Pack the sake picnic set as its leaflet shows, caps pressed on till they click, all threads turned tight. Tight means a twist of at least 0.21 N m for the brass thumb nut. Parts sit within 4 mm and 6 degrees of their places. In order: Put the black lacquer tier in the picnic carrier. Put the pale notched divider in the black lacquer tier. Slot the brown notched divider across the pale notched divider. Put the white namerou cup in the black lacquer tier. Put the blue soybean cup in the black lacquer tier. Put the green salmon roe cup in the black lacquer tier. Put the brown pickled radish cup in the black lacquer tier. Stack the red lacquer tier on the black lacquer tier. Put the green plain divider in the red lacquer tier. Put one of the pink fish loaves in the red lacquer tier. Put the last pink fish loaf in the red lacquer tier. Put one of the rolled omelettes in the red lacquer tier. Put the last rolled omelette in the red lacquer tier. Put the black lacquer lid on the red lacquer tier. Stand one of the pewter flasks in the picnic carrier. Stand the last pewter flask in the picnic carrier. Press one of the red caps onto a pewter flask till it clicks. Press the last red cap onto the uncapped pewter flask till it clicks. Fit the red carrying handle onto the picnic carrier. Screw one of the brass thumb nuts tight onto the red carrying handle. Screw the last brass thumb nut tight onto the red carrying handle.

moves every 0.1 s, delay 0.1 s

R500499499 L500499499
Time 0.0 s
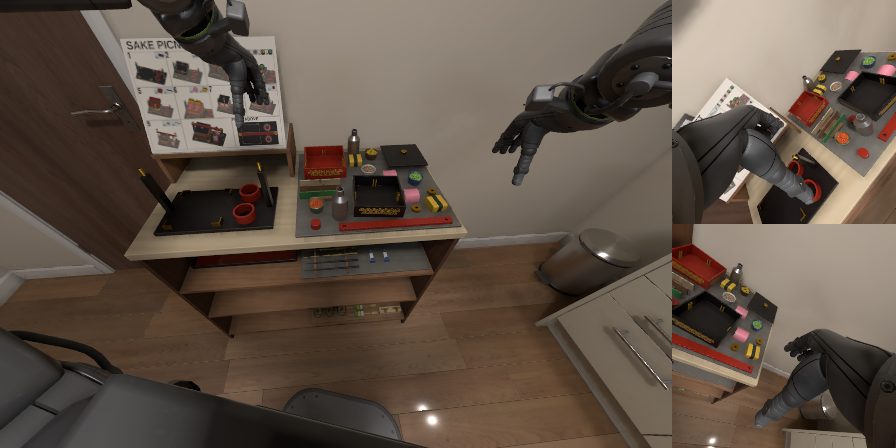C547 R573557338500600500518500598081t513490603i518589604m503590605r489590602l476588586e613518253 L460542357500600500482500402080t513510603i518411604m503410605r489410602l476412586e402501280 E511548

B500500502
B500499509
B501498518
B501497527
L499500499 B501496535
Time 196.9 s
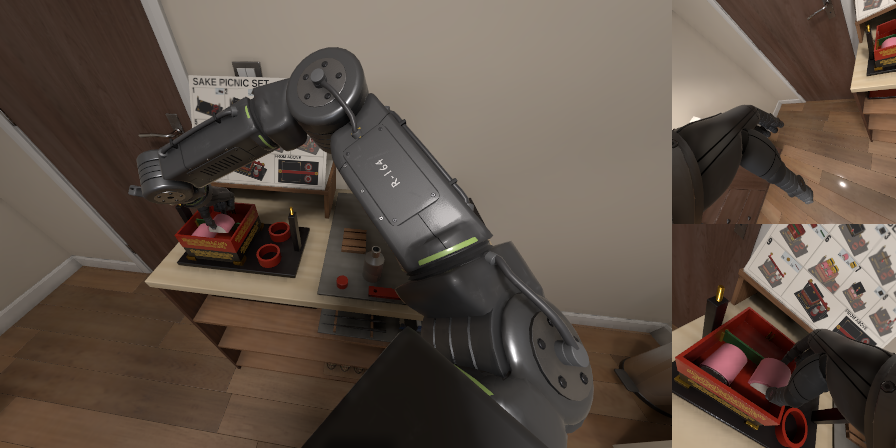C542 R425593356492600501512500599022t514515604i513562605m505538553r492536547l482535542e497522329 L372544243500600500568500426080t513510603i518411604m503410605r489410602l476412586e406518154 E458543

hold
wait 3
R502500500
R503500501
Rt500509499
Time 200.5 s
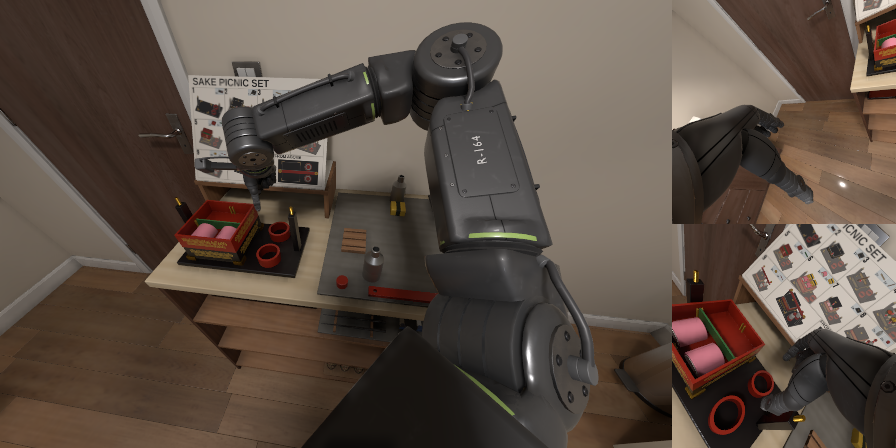C542 R454579360492600498474500597038t513505605i512573605m505536562r492534555l482532549e535517337 L371543243500600500568500426080t513510603i518411604m503410605r489410602l476412586e406518154 E458543

R570500500500481499500e586549497
R570505498499481499500e582557489
R569509496499482499500e577564481
R568512494499482500500e570571473
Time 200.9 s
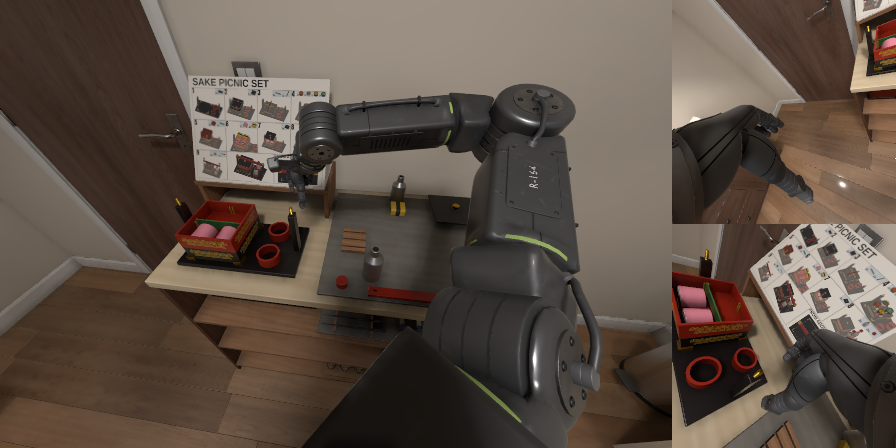C542 R477579361493600497453500588037t513505605i512573605m505536562r492534555l482532550e564532337 L371544243500600500568500426080t513510603i518411604m503410605r489410602l476412586e406518154 E458543

R568515493500483500500
R568517492500483499500
R567519490500483499500e546559450
R566520489499484499500e542544444
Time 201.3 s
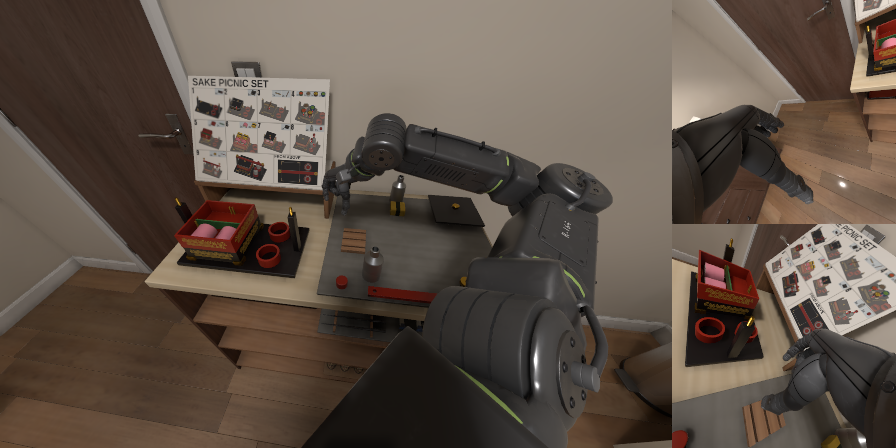C542 R500584359493600495437499577037t513505605i512573605m505536562r492534555l482532550e587556326 L371544243500600500568500426080t513510603i518411604m503410605r489410602l476412586e405518155 E458543

R567520488499484499500e539527439
R567519487500484499500e534516437
R567519485500484499500e530506436
R566519485500485499500e526497437
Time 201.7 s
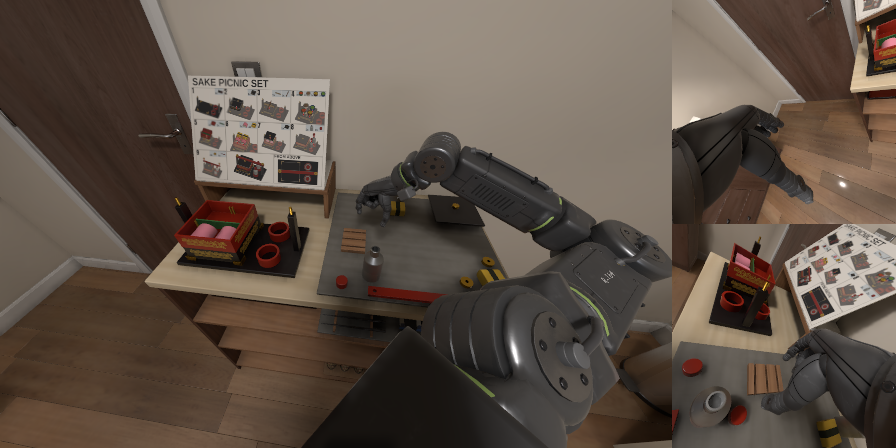C542 R521591355494600494423499564037t513505605i513573605m505536562r492534555l482532550e600569306 L371544243500600500568500426080t513510603i518411604m503410605r489410602l476412586e405518155 E458543

R566519484500485499500e519491443
R566518483500484499500e516484446
R566517482500484499500e512478451
R566516481500484499500e509472456
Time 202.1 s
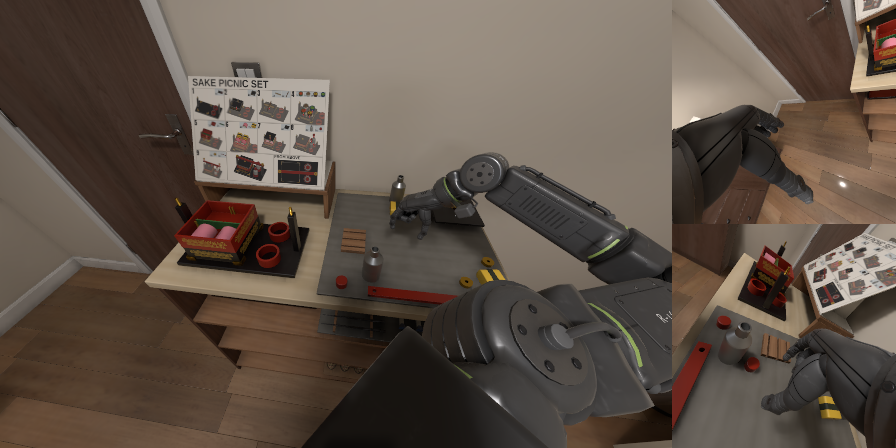C542 R543597349495600493413499549037t513505605i513573605m505536562r492534555l482532550e608568286 L371544243500600500568500426080t513510603i518411604m503410605r489410602l476412586e405518155 E458543

R566514481500483499500e506468464
R566513480499483499500e504467473
R566511480499482499500e501466479
R566510479499481500500e499464489
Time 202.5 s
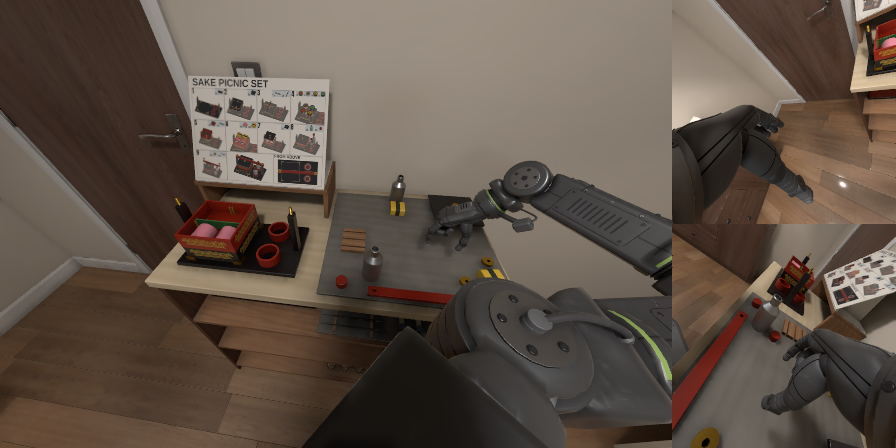C542 R565602343497600492405500531037t513505605i513573605m505536562r492534555l482532550e610559273 L371543243500600500568500426080t513510603i518411604m503410605r489410602l476412586e405518155 E458543

R565510479500479500500e498464496
R562509480500479500500e497465504
R555510482500482499500e496468507
R546513485500487499500e496473511
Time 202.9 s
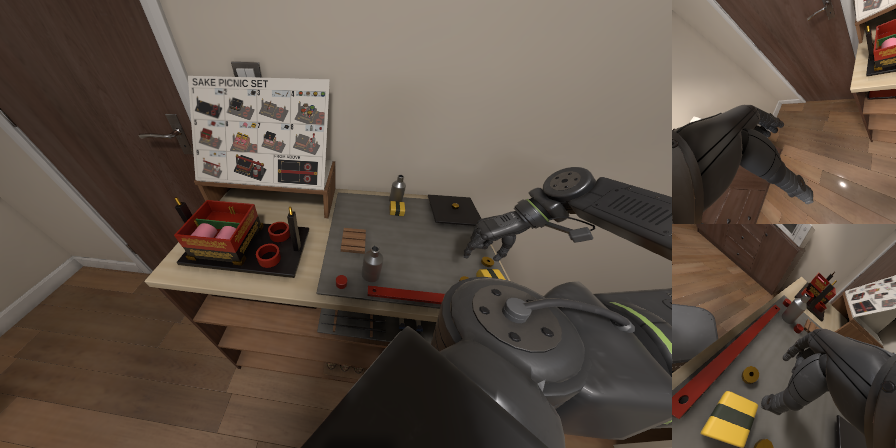C542 R586606336498600492400499508037t513505605i513573605m505536562r492534555l482532550e610548269 L371543243500600500568500426080t513510603i518411604m503410605r489410602l476412586e405518155 E458543

R531518490e497482514
R518520495e497486513
R507516498
R503509499499499499500
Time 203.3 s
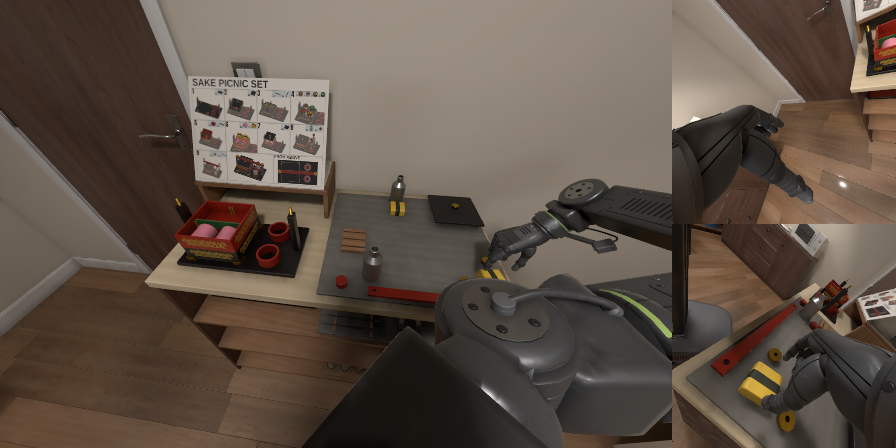C542 R596612333499600492400499499037t513505605i513573605m505536562r492534555l482532550e609541273 L371544243500600500568500426080t513510603i518411604m503410605r489410602l476412586e405518155 E458543

hold
R500500499
hold
hold
hold
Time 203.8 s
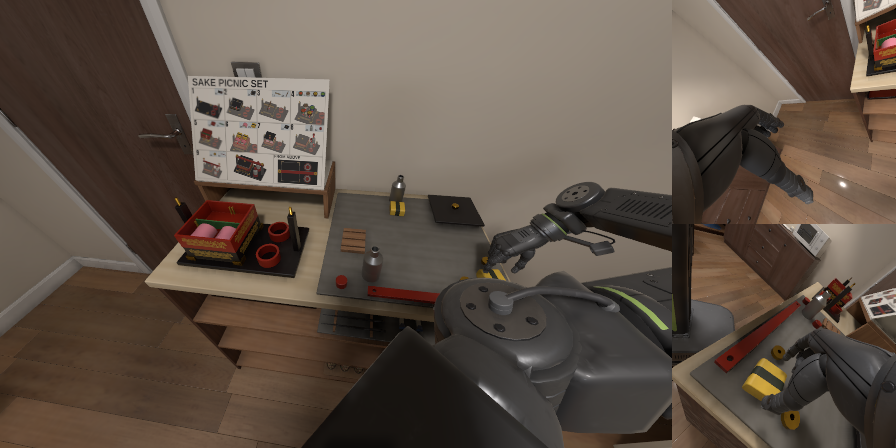C542 R597613333500600491400500498037t513505605i513573605m505536562r492534555l482532550e608540275 L371543243500600500568500426080t513510603i518411604m503410605r489410602l476412586e405518155 E458543

hold
hold
R499500499
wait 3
R498507500
R498515500
R498519500501499499500
R499517499
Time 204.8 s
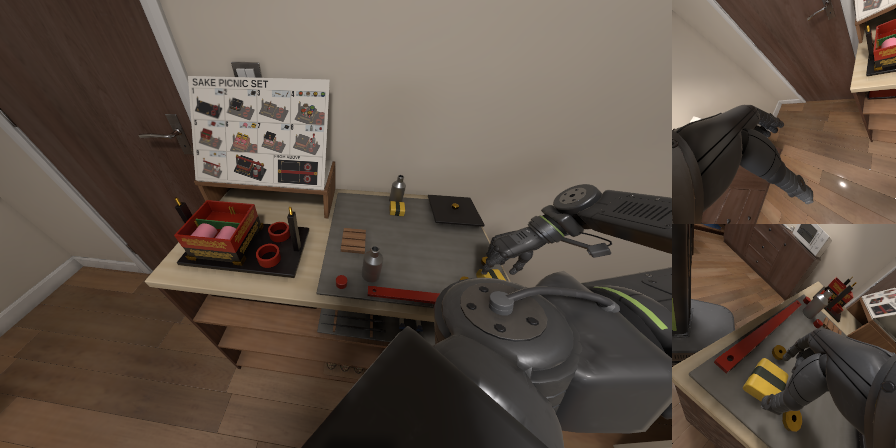C542 R596615333500600491400499498037t513505605i513573605m505536562r492534555l482532550e609541275 L371543243500600500568500426080t513510603i518411604m503410605r489410602l476412586e405518155 E458543

R500511499
R500505499500500500500
hold
Rt500502500i500498500
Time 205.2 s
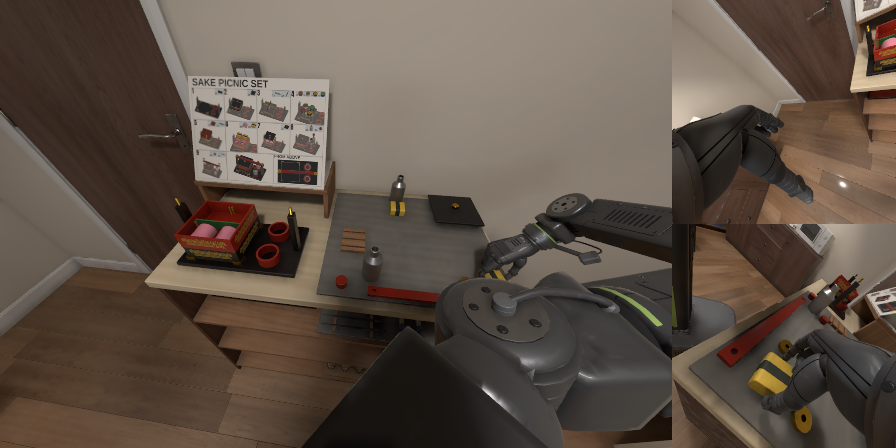C542 R596620333500600492400500498037t513505605i513573605m505536562r492534555l482532550e609543276 L371543243500600500568500426080t513510603i518411604m503410605r489410602l476412586e405518155 E458543

Rt500504500i500496500
Ri500496500
Rt500504500i500496500
Rt500503500i500495500
Rt500504500
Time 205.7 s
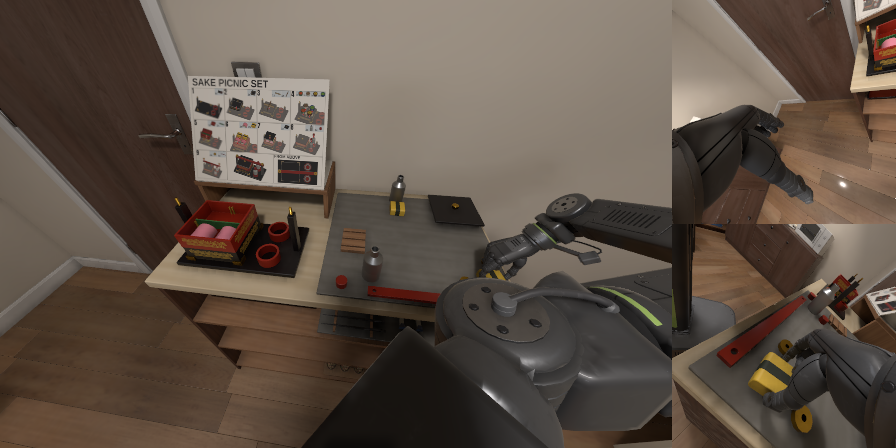C542 R596620333500600491400500498031t513509605i513569605m505536562r492534555l482532550e609543276 L371543243500600500568500426080t513510603i518411604m503410605r489410602l476412586e405518155 E458543

Rt499500500i500499500
Rt500505500i501496500
Rt500510499i501491499m500500497r500500498l500500498
Rt501511499i501490499l501500498
Rt501511498i501488498r500500497
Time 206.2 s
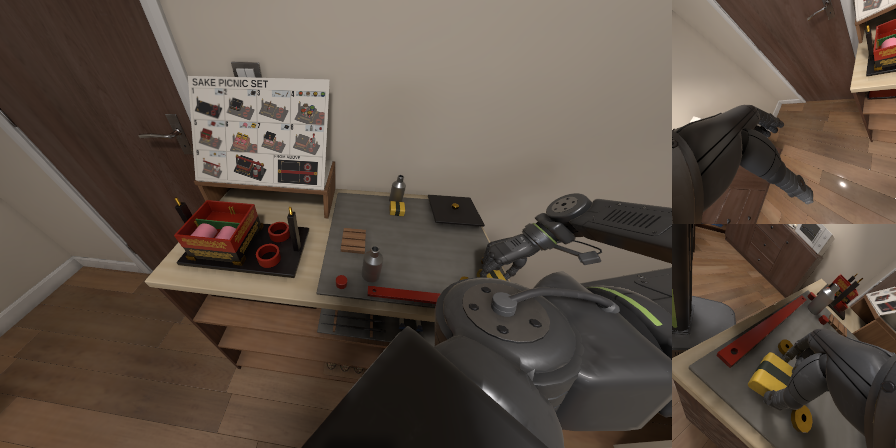C542 R596620333500600491400500498028t513511605i513567605m505537560r492534554l482532548e609543276 L371543243500600500568500426080t513510603i518411604m503410605r489410602l476412586e405518155 E458543

Rt501511498m500500497l501500498e501505497
Rt501511499r500500498e502511493
R499498500m500500497r500500498l500500498e503517493
R493489503500501500500e502511494
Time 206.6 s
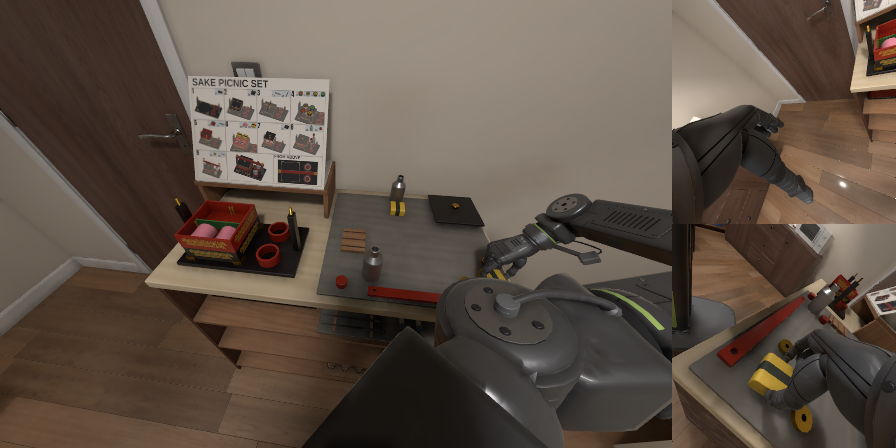C542 R596620333500600492400500498027t513512604i513566605m505537557r492534552l483532547e609544275 L371543243500600500568500426080t513510603i518411604m503410605r489410602l476412586e405518155 E458543

R485479508500502500500m500500498r500500498l500500498e500499496
R472474515500508500500
R459475522500515500500m500500498r499500498l500501498
R449479528500519500500
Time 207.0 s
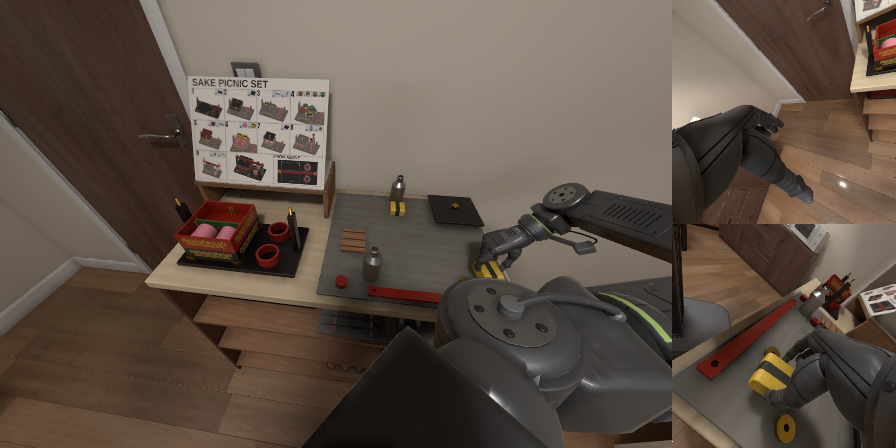C542 R588613337500600491400501505027t513512605i513566605m505537555r492533549l483533544e609544274 L371543243500600500568500426080t513510603i518411604m503410605r489410602l476412586e405518155 E458543

R443482530500520501500
R440484531500518501500m500501499r500501499l500501499
R439486530501517501500
R439487530501517501500
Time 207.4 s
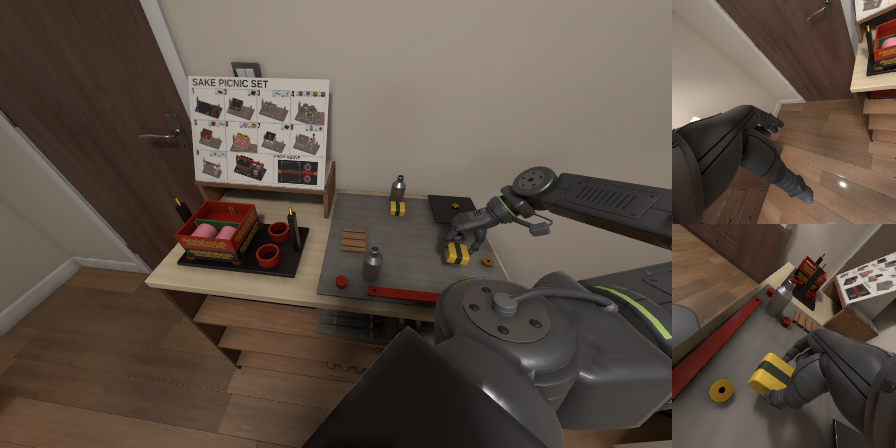C542 R571608346499600491403501525027t513512605i513566605m505537553r492534548l482534543e608542278 L371543243500600500568500426080t513510603i518411604m503410605r489410602l476412586e405518155 E458543

R438488529501517501500
R437488528501516501500r500501499l500501500
R436489527501515501500e486485539
R436489526501515501500e482485542
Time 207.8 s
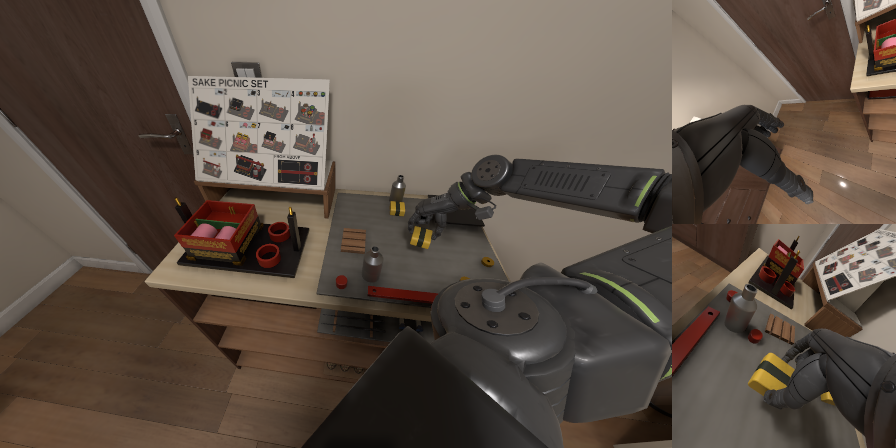C542 R551604356498600492409501542027t513512605i513566605m505538553r492535548l482535543e606538288 L371544243500600500568500426080t513510603i518411604m503410605r489410602l476412586e405518155 E458543

R436489525501515502500
R435489524501515502500
R435489522501515501500
R434489521501515501500
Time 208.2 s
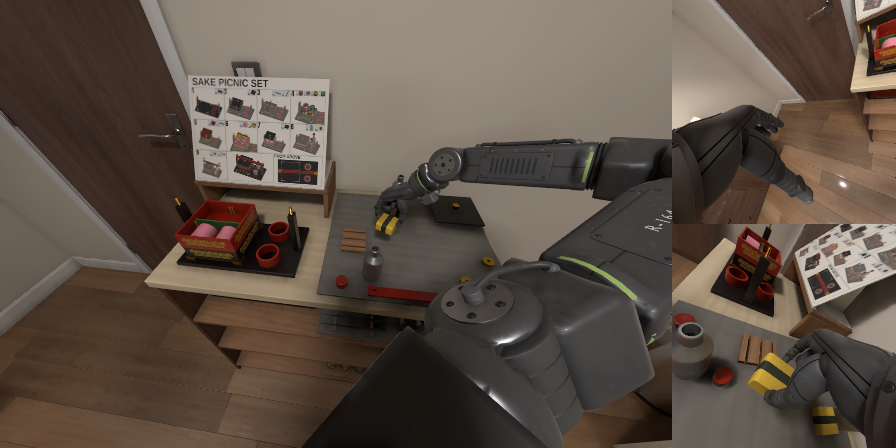C542 R529600365496600492418501557027t513512605i513566605m505538553r492535547l482535543e600533302 L371543243500600500568500426080t513510603i518411604m503410605r489410602l476412586e405518155 E458543

R433489519501515501500
R433489518501516501500
R434489517501516501500
R435488516501517502500e456596550
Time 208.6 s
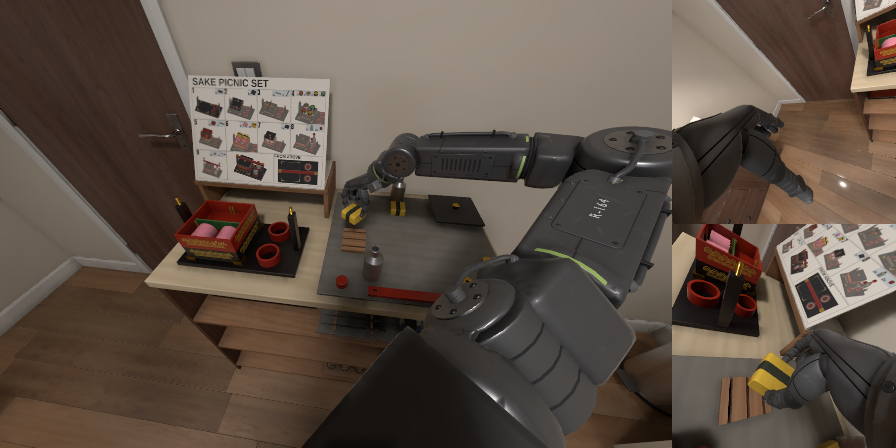C542 R504596372495600493430502572027t513512605i513566605m505538553r492535547l482535543e589546323 L371543243500600500568500426080t513510603i518411604m503410605r489410602l476412586e406518155 E458543

R436488515501518502500e439594546
R433488513501518501500e427568542
R430488509501517500500e425529538
R428488506501516500500e430493534
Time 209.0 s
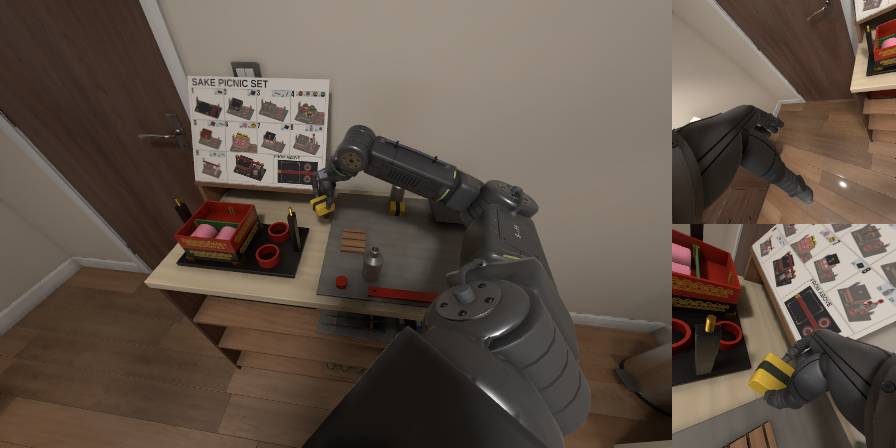C542 R485594376492600493444501583027t513512605i513566605m505538553r492535547l482535543e574569334 L371544243500600500568500426080t513510603i518411604m503410605r489410602l476412586e405518154 E458543

R429487504502516500500e435469529
R431488504502517500500e433456524
R433489503502518499500e432455517
R433490502502518499500e427455509 Le500498500
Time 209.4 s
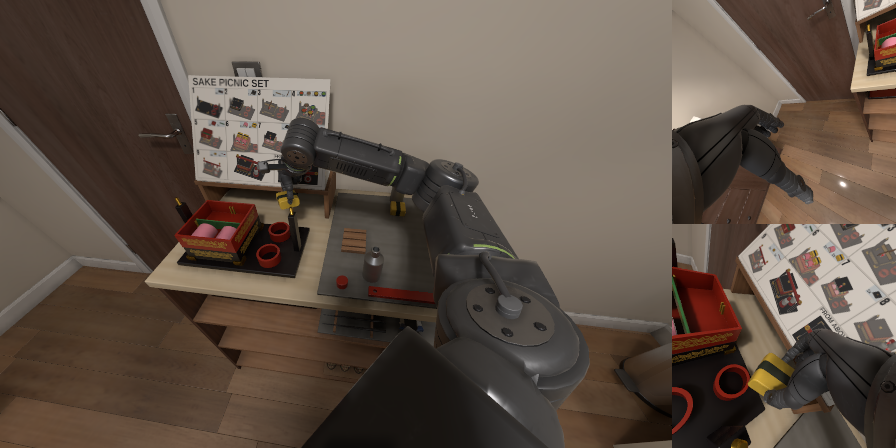C542 R461590378492600495461501592027t513512605i513566605m505538553r492535547l482535543e551564345 L371544243500600500568500426080t513510603i518411604m503410605r489410602l476412586e406518154 E458543

R432491500502518500500e424457501
R432492499502519500500e419462493
R432493498501520500500e415468484
R433495496501522500500e412473474
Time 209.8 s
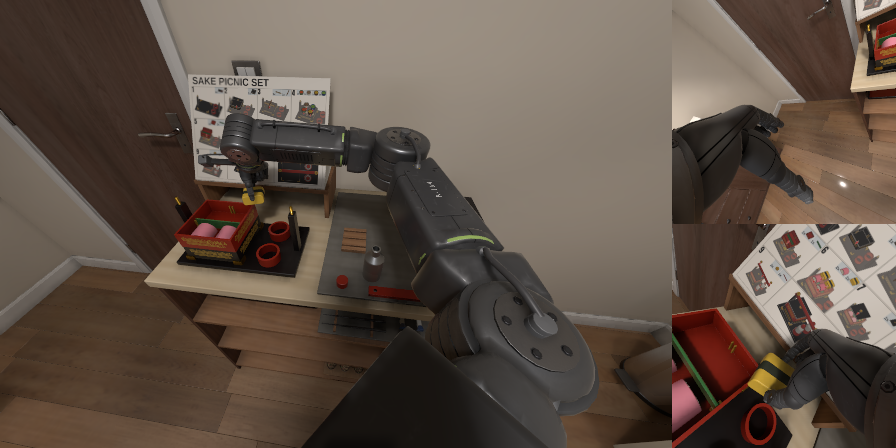C542 R438588379492600497482501598027t513512605i513566605m505538553r492535547l482535543e526549346 L371543243500600500568500426080t513510603i518411604m503410605r489410602l476412586e406518154 E458543

R435498495501523500500e410480463
R443501494502520500500e417489458
R451504495502516501500e427498455
R466510495502510501500e447504463
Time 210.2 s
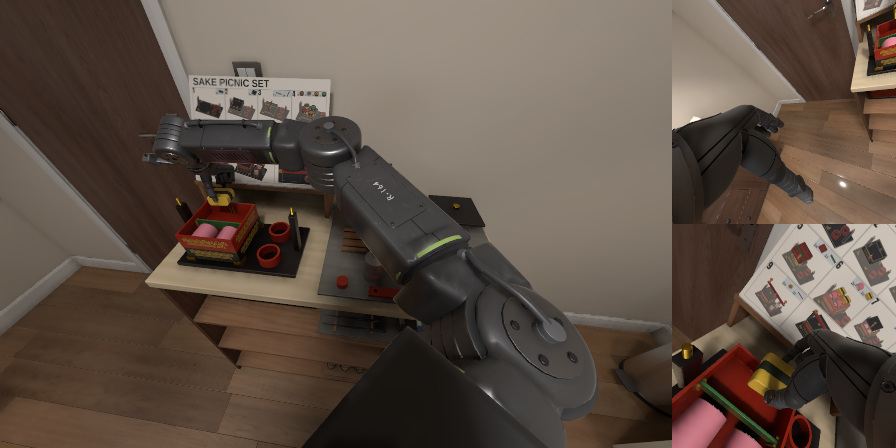C542 R417588377492600499506502600027t513512605i513566605m505538553r492535547l482535543e497542336 L372544243500600500568500426080t513510603i518411604m503410605r489410602l476412586e407518154 E458543

R480514497
R492512499
hold
R501503500
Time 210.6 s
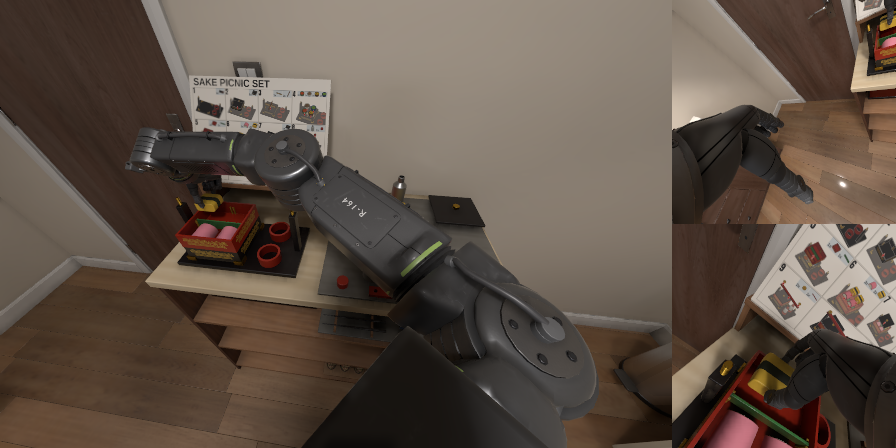C542 R410593376492600501513501599027t513512605i513566605m505538553r492535547l482535543e483545327 L372544243500600500568500426080t513510603i518411604m503410605r489410602l476412586e407518154 E458543

hold
hold
Rt502511499i500490499r500501500
hold
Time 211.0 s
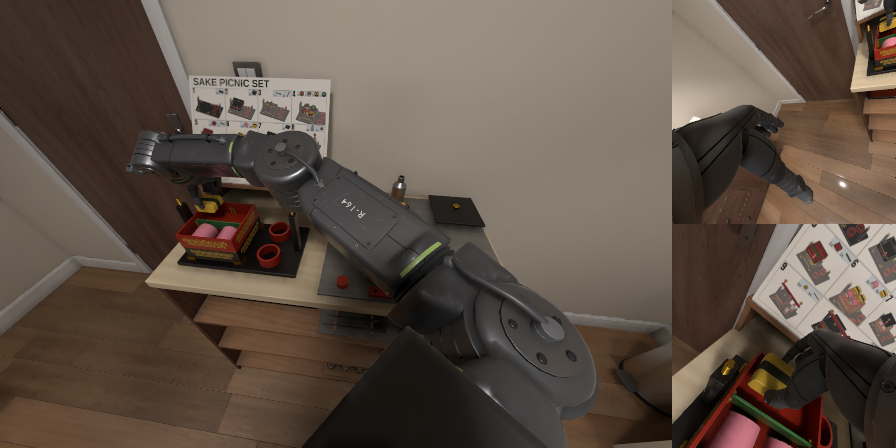C542 R410593376492600501512500599027t513512605i513566605m505538553r492535547l482535543e483545327 L372544242500600500568500426080t513510603i518411604m503410605r489410602l476412586e406518154 E458543

hold
hold
hold
R503498500
R504498500t499511499
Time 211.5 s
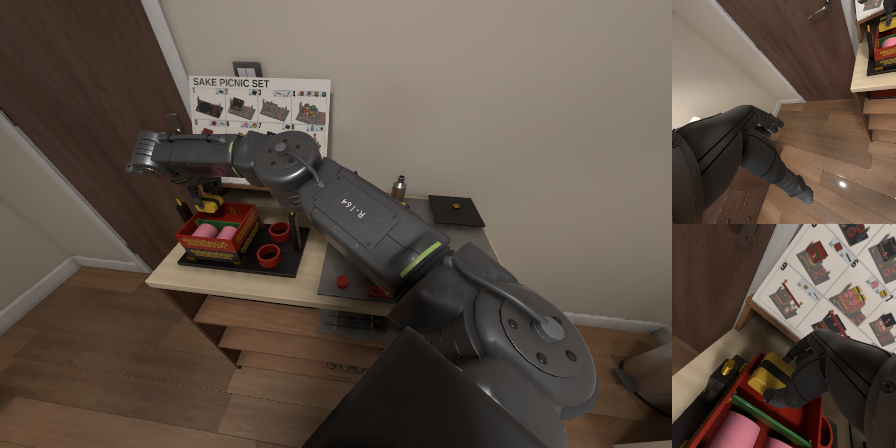C542 R410593376492600501512500599027t515512605i512566605m505538553r492536547l482535543e483545327 L372544243500600500568500426080t513510603i518411604m503410605r489410602l476412586e406518154 E458543

hold
hold
hold
hold
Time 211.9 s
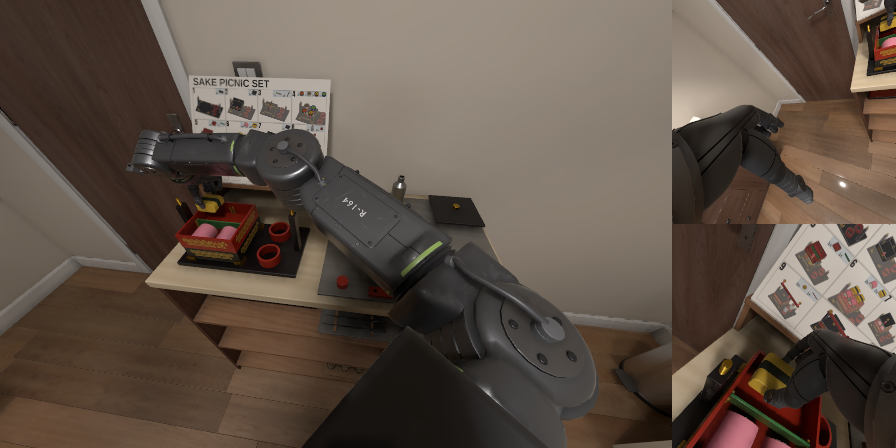C542 R410593376492600501512500599027t513512605i512566605m505538553r492536547l482535543e483544327 L372544242500600500568500426080t513510603i518411604m503410605r489410602l476412586e406518154 E458543

R502506500500498500500
R502514500500496499500
R503520500
R502521500
R502515500
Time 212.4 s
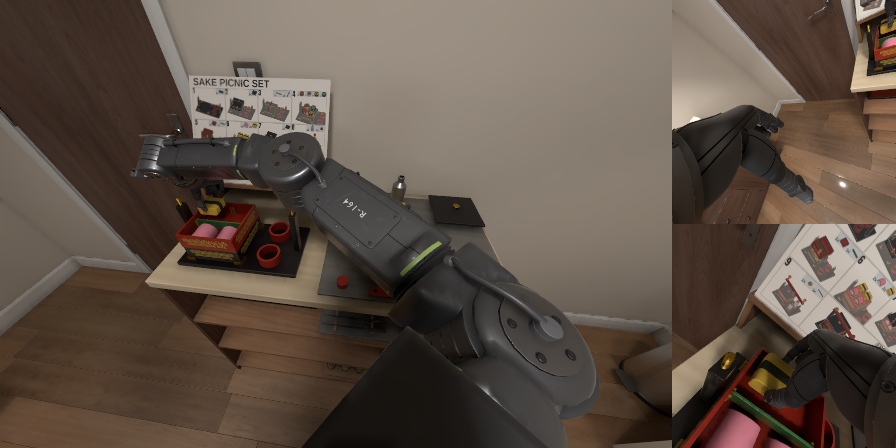C542 R410598377493600501509500600027t513512605i512566605m505538553r492536547l482535543e484547328 L372544243500600500568500426080t513510603i518411604m503410605r489410602l476412586e406518154 E458543

hold
hold
hold
hold
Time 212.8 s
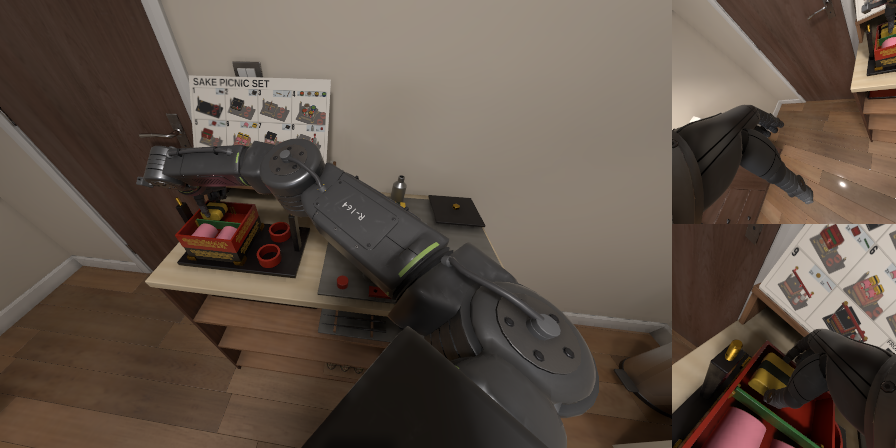C542 R410601377493600501509500600027t513512605i512566605m505538553r492536547l482535543e484548328 L372544242500600500568500426080t513510603i518411604m503410605r489410602l476412586e406518154 E458543

R502499498t499511498i502489498
Rt499508499i501491499
R502499498t500503500i500497500
Rt501500500i499501500
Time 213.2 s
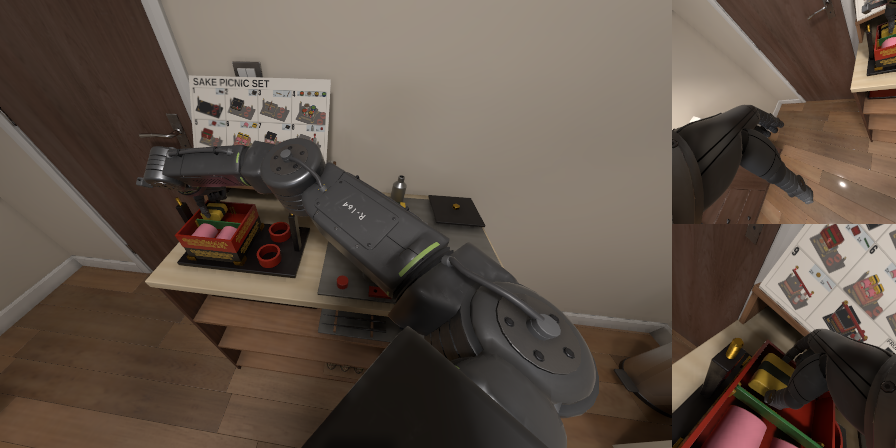C542 R410601376493600501509500600028t512512605i512566605m505538553r492536547l482535543e484548328 L372544242500600500568500426080t513510603i518411604m503410605r489410602l476412586e406518154 E458543

Rt501499500i500502500
Rt501498500i500502500
Rt500498500i500502500
Rt500497500i500503500
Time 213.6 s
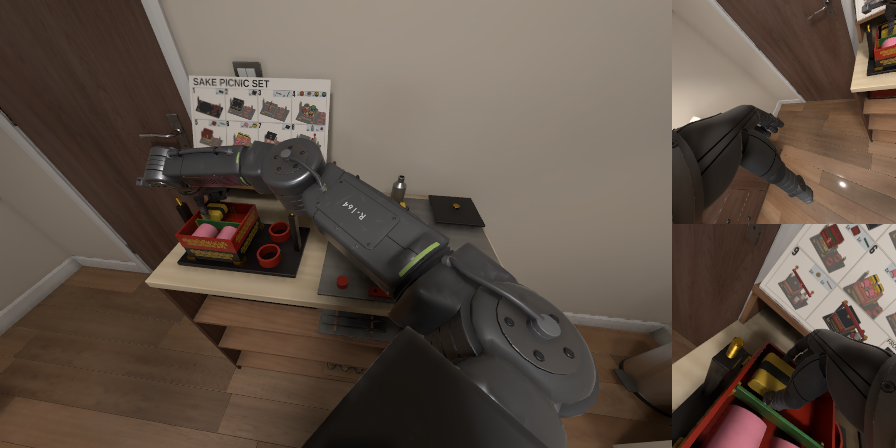C542 R410601376493600501509500600031t513509605i512568605m505538553r492536547l482535543e484548328 L372544243500600500568500426080t513510603i518411604m503410605r489410602l476412586e406518154 E458543

R502497500t500496500i501506500m500499504r500499503l500500502
R503494500t500497500m500500505r500499504l500500503
R511488500500499500500t500497500i501508500m500499506r500499503l500499502
R521483500500497499500m500500505r500498503l501498504e524481514
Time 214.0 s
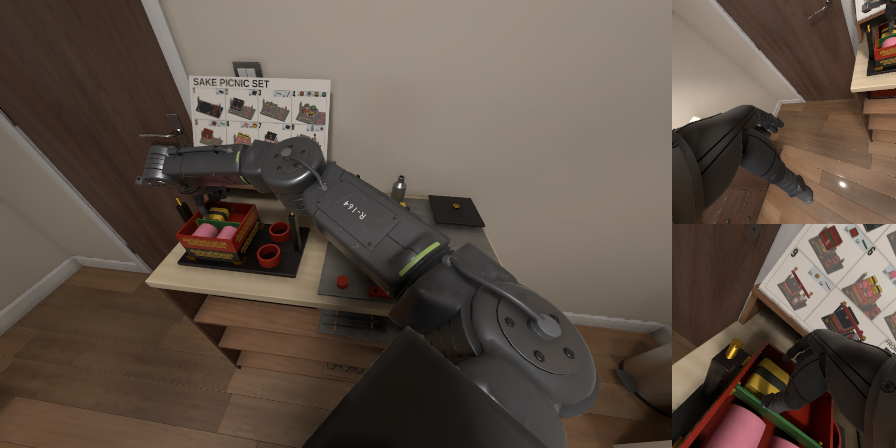C542 R411600376493600501509500600036t513506605i513572605m505537557r492535550l482535545e484548329 L372544243500600500568500426080t513510603i518411604m503410605r489410602l476412586e406518154 E458543

R538480501501491499500m500500504r500498503e545467524
R553482500501485499500i500499500l500500502e562464529
R564484500500482498500i500497500r500500502l500500501e575467528
R568487500500481498500m500500501l500500502e579478524
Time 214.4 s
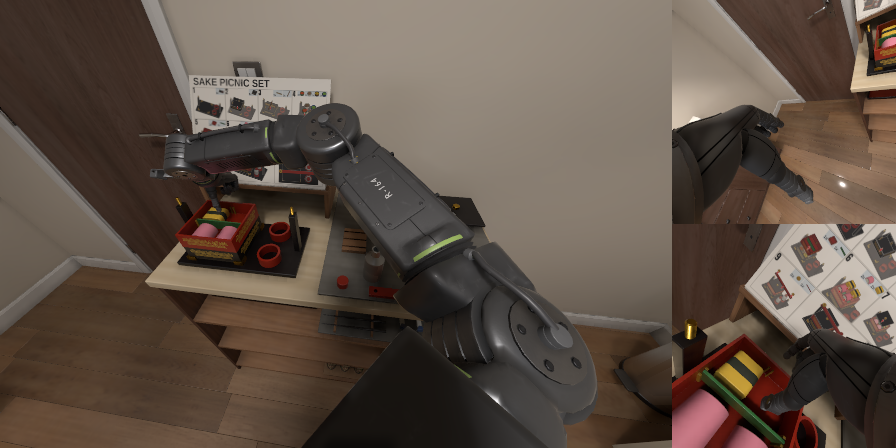C542 R423594377494600502498498600039t513504605i513576605m505537562r492533553l482533548e497538336 L372544243500600500568500426080t513510603i518411604m503410605r489410602l476412586e407518154 E458543

R569488500500481498500t499501500l500500501
R568490501500482498500r500500501l500500501
R568490503500482498500
R569491504500482498500
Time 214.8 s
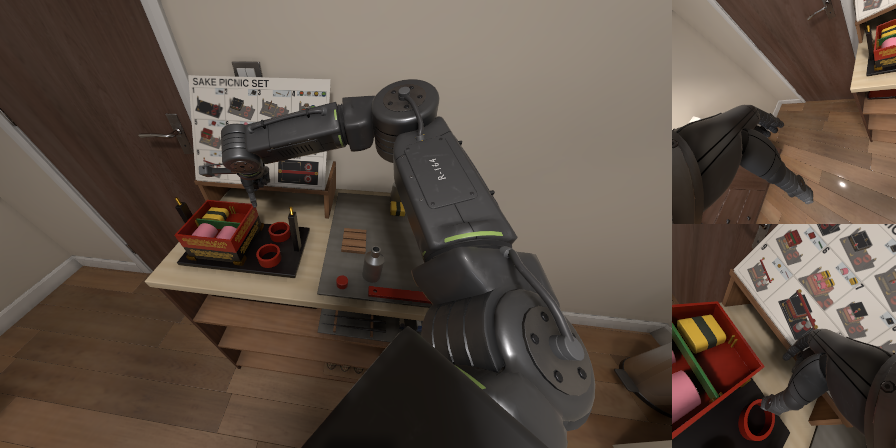C542 R445590377495600502476497597038t512505605i513574605m505537562r492533555l482533550e524532343 L371544243500600500568500426080t513510603i518411604m503410605r489410602l476412586e406518154 E458543

R569492506500481498500
R569494507501481497500
R568496509501480497500
R568497510501480497500
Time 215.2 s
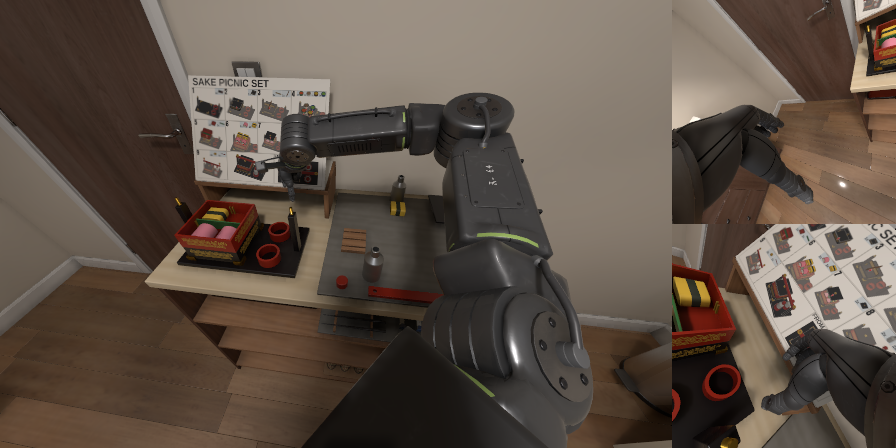C542 R468587379497600502456497590038t512505605i513574605m505537562r492533555l482533550e551536342 L371544243500600500568500426080t513510603i518411604m503410605r489410602l476412586e406518154 E458543

R567499512501479498500
R567502515501478498500
R566505517502478498500
R565507519502478498500
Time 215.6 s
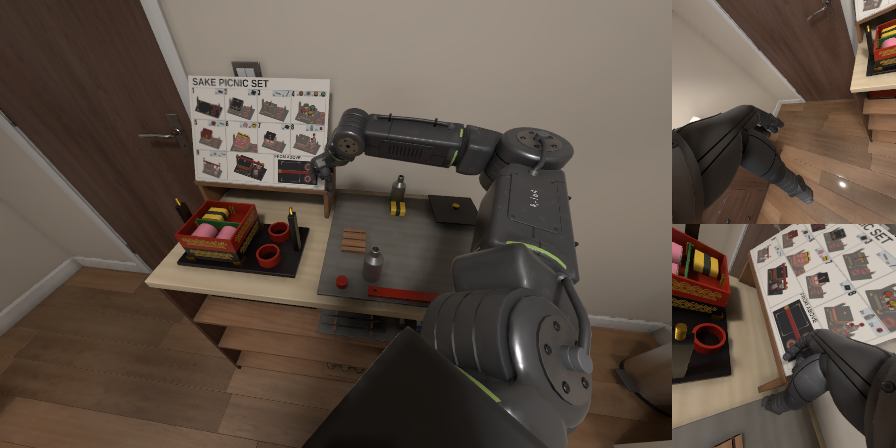C542 R490587384499600503435497576038t512505605i513574605m505537562r492533555l482533550e573546335 L371544243500600500568500426080t513510603i518411604m503410605r489410602l476412586e406518154 E458543

R564510520502478498500
R564512520502479497500
R563515520502479497500
R562517521502479497500
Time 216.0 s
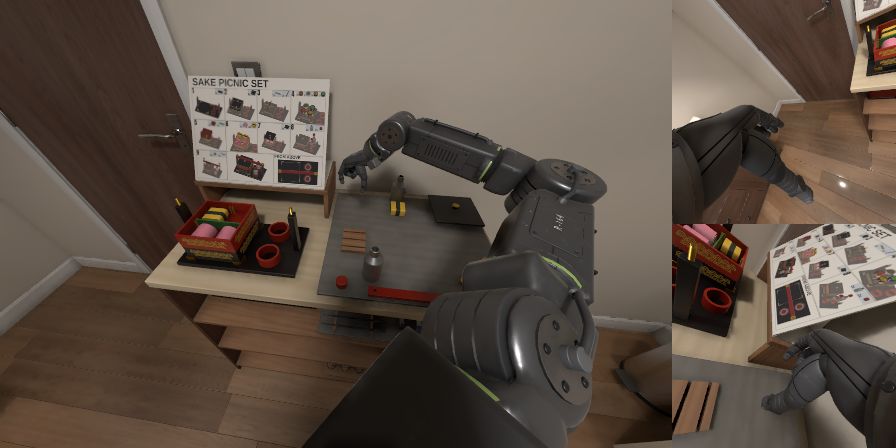C542 R514592392500600505416497555038t512505605i513574605m505537562r492533555l482533550e587556326 L371544243500600500568500426080t513510603i518411604m503410605r489410602l476412586e406518155 E458543

R561519521502479498500
R561520520502479498500
R559522519502479498500
R557525517502479497500
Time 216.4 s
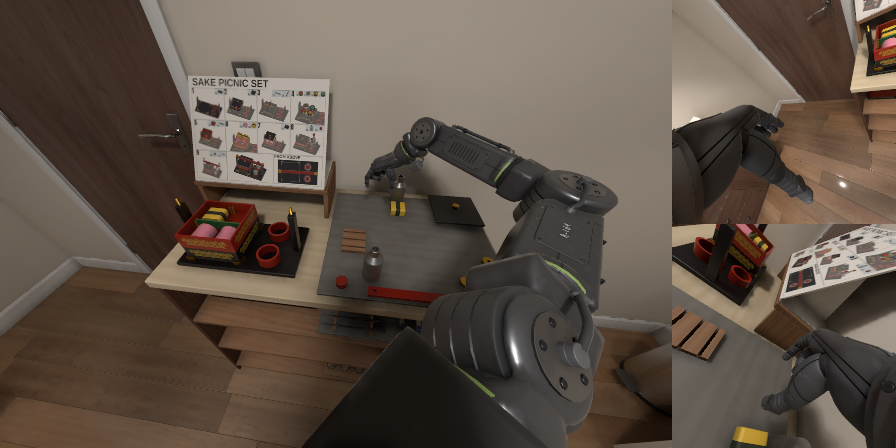C542 R535599399500600507405498532038t512505605i513574605m505537562r492533555l482533550e588558324 L371544243500600500568500426080t513510603i518411604m503410605r489410602l476412586e406518155 E458543

R550527515502483498500
R541528511502488498500
R526528507
R514525503
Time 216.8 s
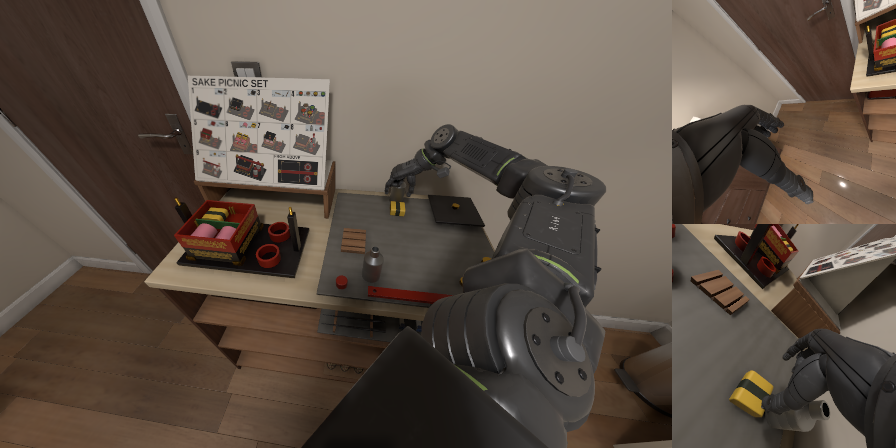C542 R549607403500600508401499517038t512505605i513574605m505537562r492533555l482533550e586557326 L371544243500600500568500426080t513510603i518411604m503410605r489410602l476412586e406518154 E458543

R505517500
R502508499
R500502499
hold
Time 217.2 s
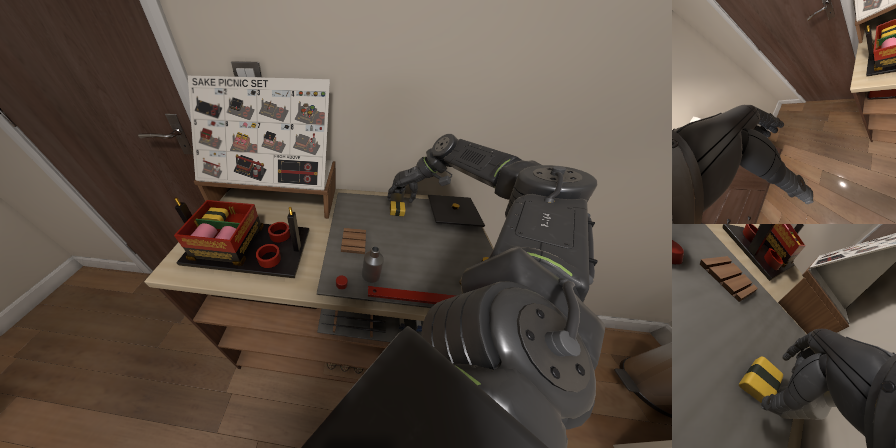C542 R551613404501600509401500516038t512505605i513574605m505537562r492533555l482533550e585557327 L371544243500600500568500426080t513510603i518411604m503410605r489410602l476412586e406518154 E458543

hold
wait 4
R498499498
hold
hold
